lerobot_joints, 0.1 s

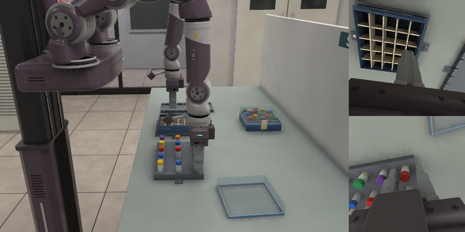R joints 8 59 14 104 3 2 -11, 402 -239 53, 0 0 -100, -1 -100 0, 36. L joints -3 47 22 120 -1 -9 2, 330 176 91, 0 0 -100, 2 100 0, 0. Torso joints 880. Base. Camera 330 -1056 510, 0 94 -35, 100 -1 -1
{"right_j1.pos": 8.3, "right_j2.pos": 59.3, "right_j3.pos": 14.1, "right_j4.pos": 104.5, "right_j5.pos": 3.2, "right_j6.pos": 2.1, "right_j7.pos": -11.0, "right_grip.pos": 38, "left_j1.pos": -2.5, "left_j2.pos": 46.8, "left_j3.pos": 21.9, "left_j4.pos": 120.2, "left_j5.pos": -0.8, "left_j6.pos": -8.8, "left_j7.pos": 2.4, "left_grip.pos": 0, "t1.pos": 880.2, "forward.pos": 0.0, "left.pos": 0.0, "turn_left.pos": 0.0}

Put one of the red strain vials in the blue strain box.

{"right_j1.pos": 7.8, "right_j2.pos": 58.9, "right_j3.pos": 14.5, "right_j4.pos": 104.9, "right_j5.pos": 3.6, "right_j6.pos": 1.6, "right_j7.pos": -10.9, "right_grip.pos": 38, "left_j1.pos": 2.4, "left_j2.pos": 46.5, "left_j3.pos": 21.7, "left_j4.pos": 119.1, "left_j5.pos": -0.7, "left_j6.pos": -7.2, "left_j7.pos": -12.3, "left_grip.pos": 24, "t1.pos": 880.2, "forward.pos": 0.0, "left.pos": 0.0, "turn_left.pos": 0.0}
